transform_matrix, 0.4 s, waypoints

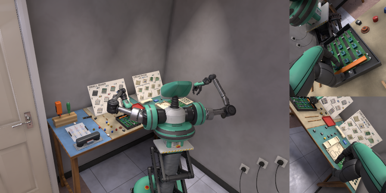R 335 -331 292, 2 1 -100, 65 76 2, 5, tips 15 32 124, 15 62 126, 7 44 74, -10 40 66, -21 39 59. L 435 312 49, 0 0 -100, 89 46 0, 10, tips 15 -29 124, 15 -64 126, 6 -44 73, -10 -41 65, -22 -40 59. Base. Camera -1140 617 1065, 85 -26 -45, -25 -97 8
right matrix: -0.763 0.646 0.025 0.335 0.646 0.763 0.010 -0.331 -0.013 0.023 -1.000 0.292; gripper: 0.005; thumb: 0.015 0.032 0.124; index: 0.015 0.062 0.126; middle: 0.007 0.044 0.074; ring: -0.010 0.040 0.066; little: -0.021 0.039 0.059
left matrix: -0.460 0.888 -0.002 0.435 0.888 0.460 0.002 0.312 0.003 0.000 -1.000 0.049; gripper: 0.010; thumb: 0.015 -0.029 0.124; index: 0.015 -0.064 0.126; middle: 0.006 -0.044 0.073; ring: -0.010 -0.041 0.065; little: -0.022 -0.040 0.059
base: 0.000 0.000 0.000

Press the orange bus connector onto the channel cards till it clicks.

right gripper: 0.006; index: 0.016 0.061 0.126; ring: -0.010 0.041 0.066
left matrix: -0.460 0.888 -0.002 0.436 0.888 0.460 0.002 0.313 0.003 -0.001 -1.000 0.034; gripper: 0.009; thumb: 0.014 -0.030 0.124; middle: 0.006 -0.043 0.074; little: -0.021 -0.039 0.060
